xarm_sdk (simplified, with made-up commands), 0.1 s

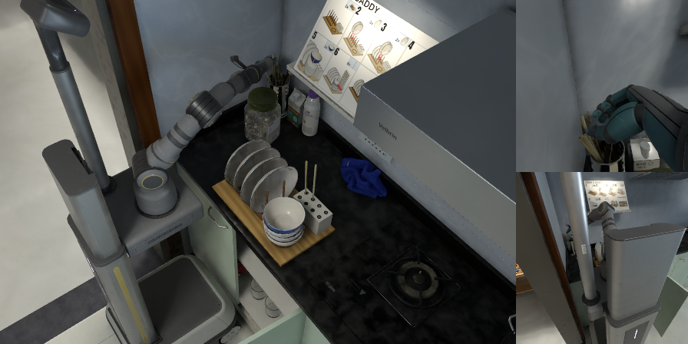R 660 224 1085, 45 71 -54, 89 -35 27, 13, tips 12 26 105, 20 52 106, 6 53 105. Base. Camera -284 -1025 2323, 38 51 -77, 81 -59 0
arm.set_servo_cartesian([659.6, 223.9, 1084.9, 153.4, -52.8, 90.1])
arm.set_gripper_position(140)
arm.move_thumb(12.4, 26.3, 104.7)
arm.move_index(19.5, 51.8, 105.7)
arm.move_middle(5.7, 52.6, 105.3)
base.move(0.0, 0.0, 0.0)

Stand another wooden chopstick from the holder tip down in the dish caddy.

arm.set_servo_cartesian([672.3, 231.9, 1057.7, 154.9, -55.8, 94.6])
arm.set_gripper_position(139)
arm.move_thumb(12.5, 26.4, 104.7)
arm.move_index(19.5, 51.8, 105.9)
arm.move_middle(5.7, 52.7, 105.3)
base.move(0.1, 0.0, 0.0)
